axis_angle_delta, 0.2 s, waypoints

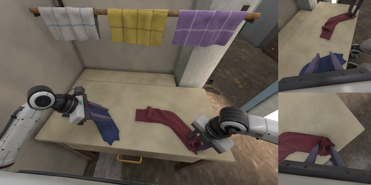R 324 -244 795, 3 3 -100, -79 -61 -4, 47. L 389 192 878, 28 -50 -82, -87 -49 0, 44. Base. Head 6 49. Camera 147 8 1337, 66 7 -75, 10 -100 0

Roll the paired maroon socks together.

right position: 0.2 0.1 -0.2; rotation: 0.04 0.94 0.33 0.1; gripper: 3.4
left position: 0.0 0.0 0.0
base: 0.0 0.0 0.0
